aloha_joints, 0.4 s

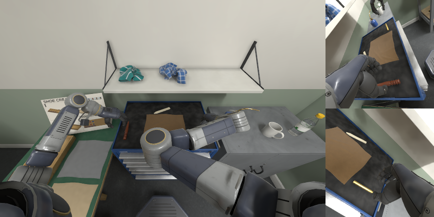R joints -48 74 98 115 -36 -80 -77, 468 -241 1115, 0 0 -100, 100 9 0, 36, tips 15 21 125, 21 72 126, 4 72 125, -12 73 122, -27 75 109. L joints 61 57 -64 84 84 -88 -58, 486 264 1117, 0 0 -100, -33 94 0, 47, tips 15 -16 124, 21 -78 125, 4 -78 125, -12 -79 122, -27 -81 109. Torso joints 777. Base. Head 0 46. Camera 115 2 1640, 70 0 -72, 0 -100 0
[1.065, 0.988, -1.125, 1.459, 1.468, -1.537, -1.005, 0.49, 0.015, -0.016, 0.124, 0.021, -0.078, 0.125, 0.004, -0.078, 0.125, -0.012, -0.079, 0.122, -0.027, -0.081, 0.109, -0.832, 1.293, 1.710, 2.004, -0.630, -1.398, -1.343, 0.37, 0.015, 0.021, 0.125, 0.021, 0.072, 0.126, 0.004, 0.072, 0.125, -0.012, 0.073, 0.122, -0.027, 0.075, 0.109, 0.777, 0.000, 0.000, 0.000, 0.002, 0.798]

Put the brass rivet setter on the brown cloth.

[0.903, 0.968, -1.165, 1.116, 1.498, -1.502, -1.416, 0.49, 0.015, -0.016, 0.124, 0.021, -0.078, 0.125, 0.004, -0.078, 0.125, -0.012, -0.079, 0.122, -0.027, -0.081, 0.109, -0.831, 1.157, 1.868, 1.833, -0.447, -1.241, -1.382, 0.38, 0.015, 0.021, 0.125, 0.021, 0.072, 0.126, 0.004, 0.072, 0.125, -0.012, 0.073, 0.122, -0.027, 0.075, 0.109, 0.777, 0.000, 0.000, 0.000, 0.003, 0.797]
